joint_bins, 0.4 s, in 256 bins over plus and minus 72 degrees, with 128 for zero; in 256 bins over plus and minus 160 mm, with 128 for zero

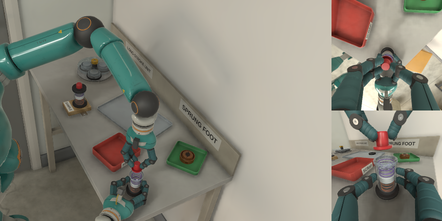R joints 61 62 -59 118 141 11 9, 517 -18 36, 54 83 -14, 84 -54 0, 39, tips 0 -29 145, 12 27 146, -12 27 146. L joints 141 38 -104 83 -60 75 33, 521 -7 124, 0 2 -100, 84 -54 -1, 13, tips 0 15 145, 12 -14 147, -12 -15 146. Torso joints 381. Base. Camera 380 -722 942, 21 74 -63, 98 -17 13

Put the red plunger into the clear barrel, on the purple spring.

128 128 128 128 128 128 128 48 128 128 128 128 128 128 128 128 128 127 126 128 127 127 126 129 0 128 128 128 128 128 128 128 128 128 128 128 128 128
